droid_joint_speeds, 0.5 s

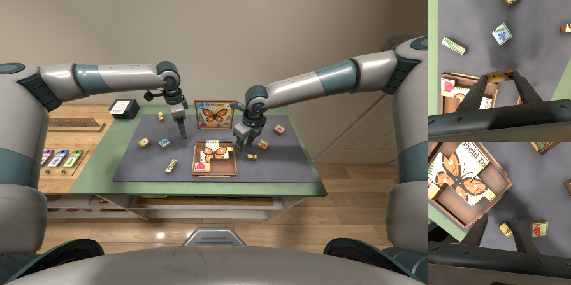R joints 101 32 -116 119 -91 68 48, 508 -136 80, 0 0 -100, 61 -79 0, 56. L joints 92 34 -97 106 89 -84 2, 588 149 117, 1 0 -100, 94 35 1, 64. Torso joints 691. Base. Head 0 52. Camera 131 0 609, 61 0 -79, 0 -100 0

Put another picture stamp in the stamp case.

[-0.01, 0.14, -0.04, 0.09, -0.07, -0.01, 0.89, 0.56, -0.04, -0.28, -0.03, 0.52, -0.13, 0.02, 0.37, 0.58, -0.001, 0.000, 0.000, 0.000, 0.00, 0.00]
